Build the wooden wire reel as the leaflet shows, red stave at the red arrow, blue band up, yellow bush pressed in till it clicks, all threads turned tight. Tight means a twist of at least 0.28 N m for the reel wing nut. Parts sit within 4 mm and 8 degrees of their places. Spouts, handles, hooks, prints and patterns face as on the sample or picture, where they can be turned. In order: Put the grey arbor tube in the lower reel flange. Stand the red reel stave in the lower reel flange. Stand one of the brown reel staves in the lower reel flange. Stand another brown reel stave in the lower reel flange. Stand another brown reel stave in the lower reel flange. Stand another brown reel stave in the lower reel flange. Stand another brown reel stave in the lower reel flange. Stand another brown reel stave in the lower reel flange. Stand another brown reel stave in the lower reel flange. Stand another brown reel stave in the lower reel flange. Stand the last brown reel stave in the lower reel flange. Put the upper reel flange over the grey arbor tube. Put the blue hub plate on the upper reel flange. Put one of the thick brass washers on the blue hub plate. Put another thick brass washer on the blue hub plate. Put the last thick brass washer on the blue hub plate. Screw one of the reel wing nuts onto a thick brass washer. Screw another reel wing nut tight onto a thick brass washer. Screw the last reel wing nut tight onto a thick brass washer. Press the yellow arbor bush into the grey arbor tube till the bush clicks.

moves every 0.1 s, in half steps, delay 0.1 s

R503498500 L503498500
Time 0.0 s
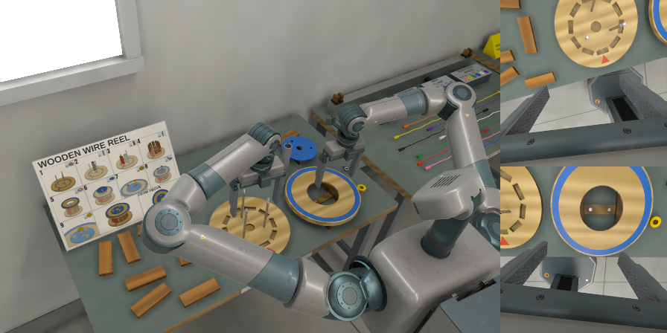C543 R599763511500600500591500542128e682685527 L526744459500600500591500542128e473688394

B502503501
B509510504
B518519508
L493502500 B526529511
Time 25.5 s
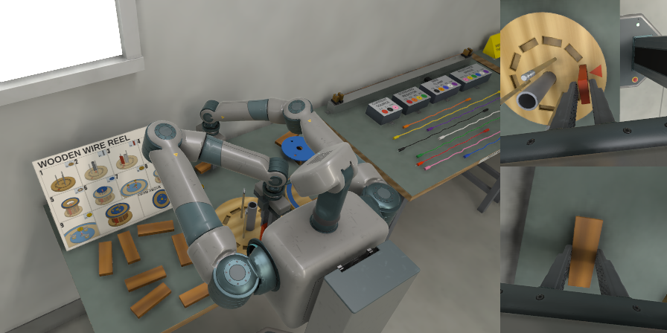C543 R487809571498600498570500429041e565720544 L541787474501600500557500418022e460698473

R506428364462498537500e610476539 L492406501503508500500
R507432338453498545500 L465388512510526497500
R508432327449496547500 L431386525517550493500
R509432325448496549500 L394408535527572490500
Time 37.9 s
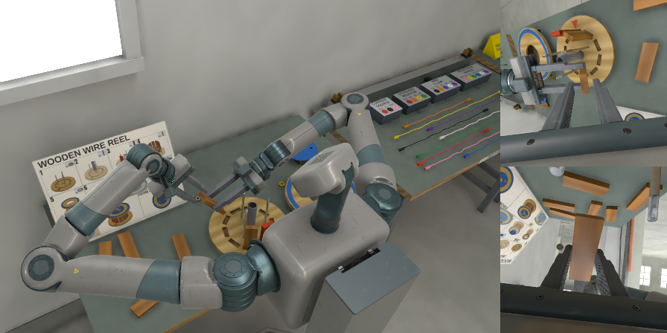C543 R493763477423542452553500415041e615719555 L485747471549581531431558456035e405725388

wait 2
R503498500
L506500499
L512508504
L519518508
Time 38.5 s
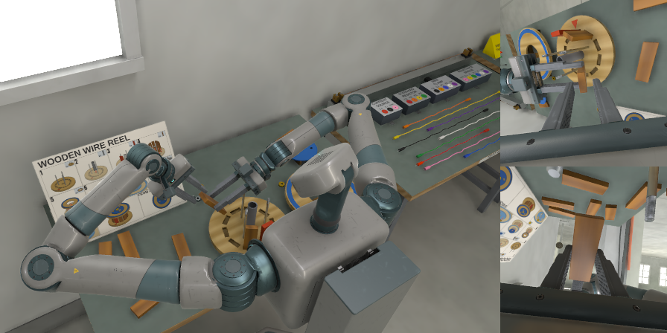C543 R493762477423542451553500415041e616719555 L485747471549581531431558456035e405725388

L527532514
L530540516
L530540514
L522530511
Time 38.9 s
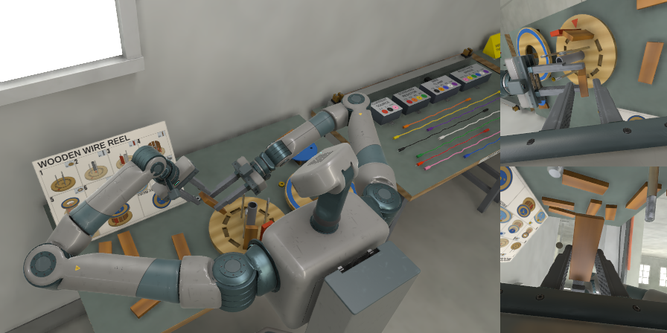C543 R493762477423542451553500415041e616719555 L488751473549581531431558456035e405727392

L515518506
hold
hold
L501498498502502501465
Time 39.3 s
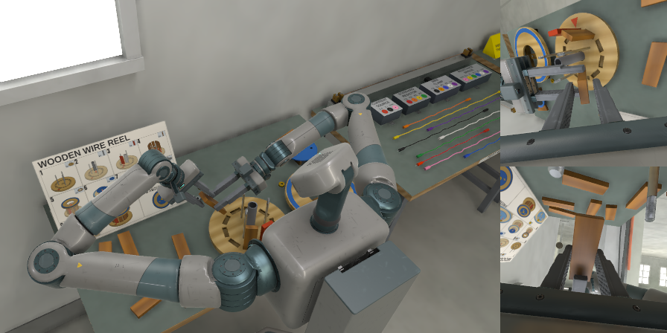C543 R493762477423542451553500415041e616719555 L491755475549581531431558456035e405730394

L501498498
hold
L501498498500500500500
hold
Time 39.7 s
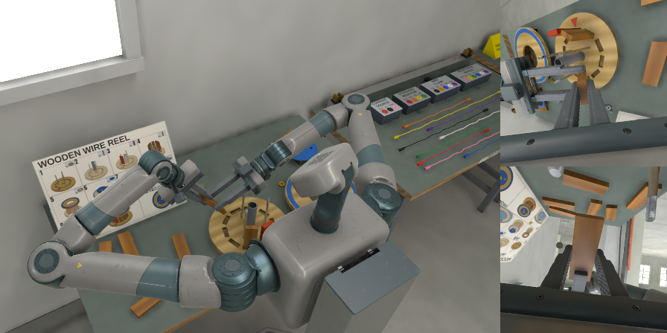C543 R493762477423542452553500415041e616719555 L491755475549581531431558457014e405730394

hold
R502500497500500500517
hold
hold
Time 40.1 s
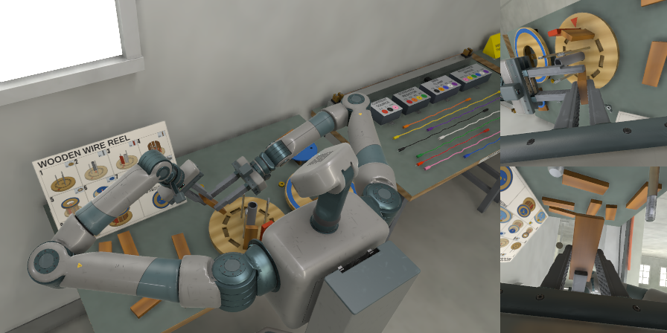C543 R493762477423542452553500415044e615719555 L491755475549581531431558457014e405730394

hold
R507496500
R515492506
R530484514 L501494498
R550476523502500497500e548420488 L496488495
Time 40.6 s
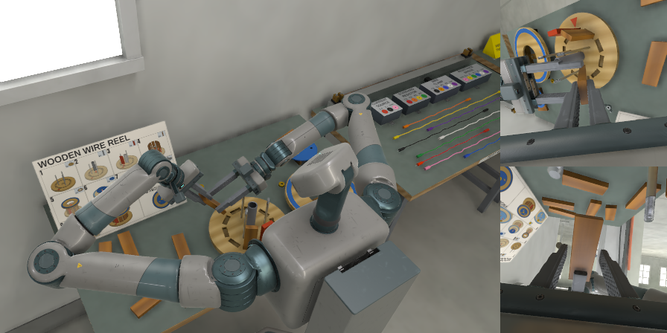C543 R494762477423542452553500415058e616718555 L490755475549581531431558457014e405730394

R567468530505500493500e566396480 L493480493
R581466535509500484500e577396474 L490476500496496502500
R589468534515502476500e587426474 L491474513492490504500
R597472530518500471500e587446471 L492474529489484505500
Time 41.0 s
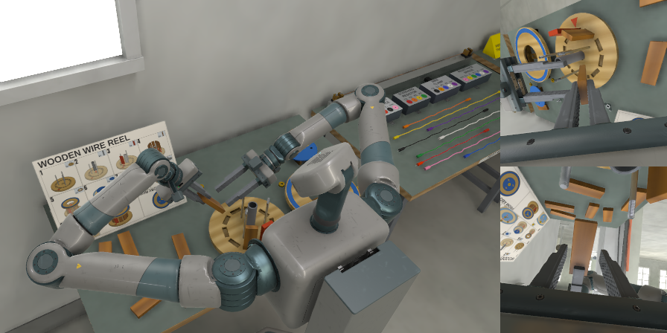C543 R503758482424545453553500415058e626705552 L489753474549582531431558456014e405729393

R616470531522498462500 L502488556481476509500
R635466537528498454500 L518508592472462512500
R655460541531498446500 L543528616464452516500
R666456547533498443500e587428444 L562538630461442521500e572446703
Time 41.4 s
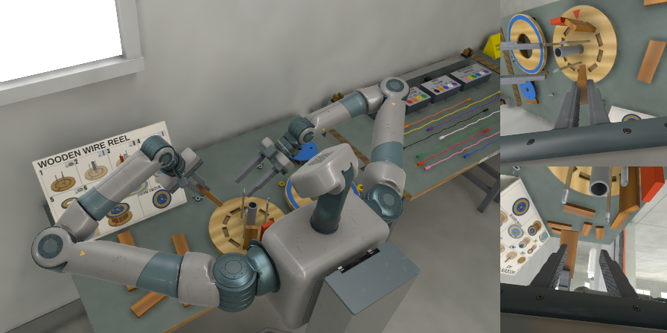C543 R520753488434564460553501415058e642696547 L489751482542586528435551443014e407724405

R671454550535498441500e579430444 L581544624461438524500e594440707
R672452551535500441500e565434443 L596544610463434525500e615438700
R672450551536500439500e555440446 L613544590464434526500e634442691
R671448553536500439500e545446451 L627542570467434526500e652448677
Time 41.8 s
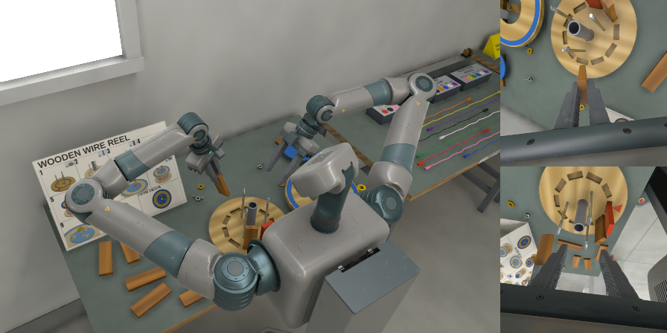C543 R546747497457587474553500415058e656685538 L499758502525595518454528416014e420715438

R661448550533500443500e533454457 L632550552471438526500
R647452546532500449500e527462463 L632564535474442526500
R618460537526500457500e517470473 L608580520481454520500
R585470529520500468500 L573594511488468514500
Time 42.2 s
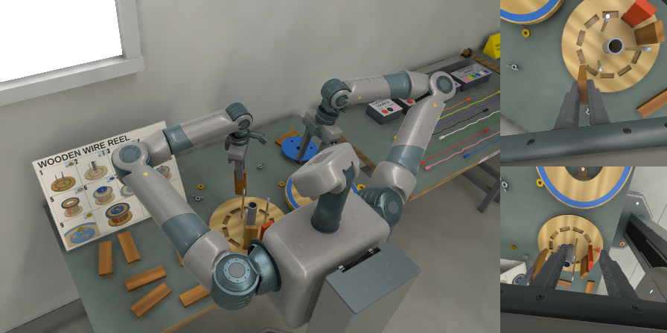C543 R572739505485598491554500416058e664678530 L520766513507600505484506402014e444708465

R550480516512502479500 L539590503
R521488508 L516572499499492502500
L504546498
R503498500502500497500
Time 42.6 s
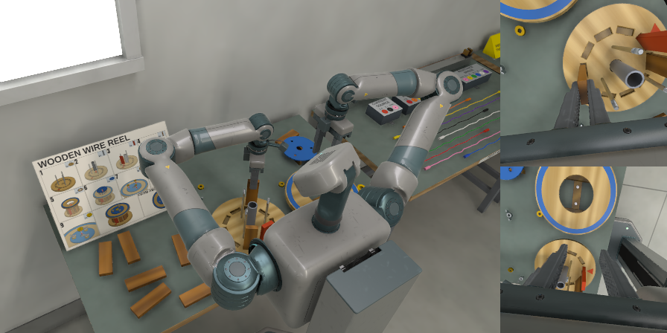C543 R583735509499600499553500415058e666675528 L529780515500600500498500400014e455714473

hold
hold
hold
hold
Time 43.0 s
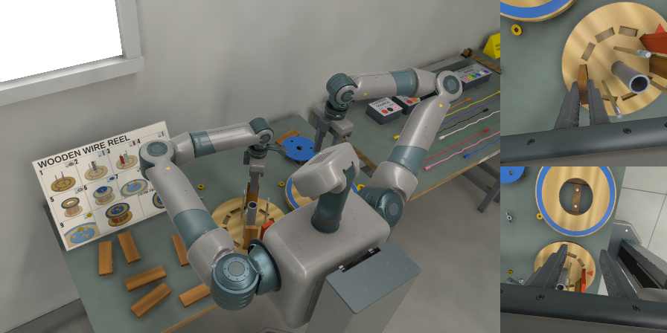C543 R583735510500600500553500415058e665675528 L530783515500600500498500400014e455716474

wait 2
R496498495 L498498496
L496498495
hold
R496498495
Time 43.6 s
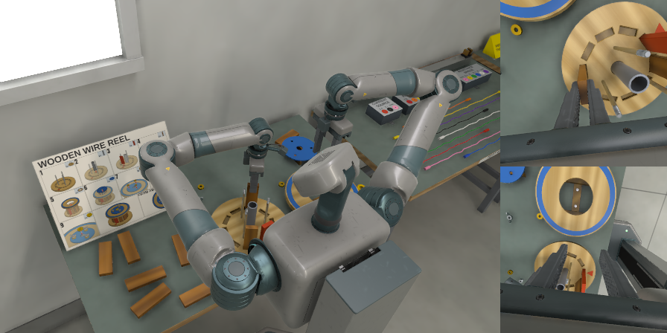C543 R583735509500600500553500415058e665675528 L529783515500600500498500400014e455716474

hold
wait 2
L500500497
L498504499
L498508499
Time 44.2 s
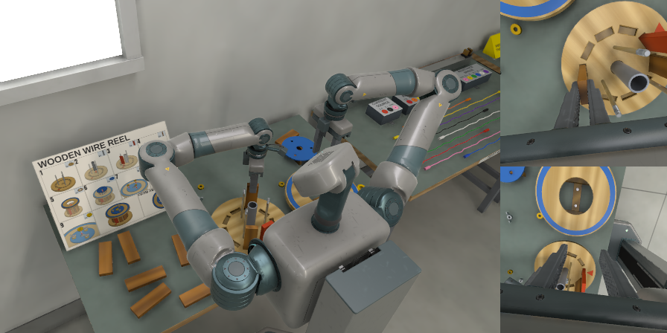C543 R583735509500600500553500415058e665674528 L529784514500600500498500400014e454716474

L498510499
L500512497
L498512496
L498514496500500500500
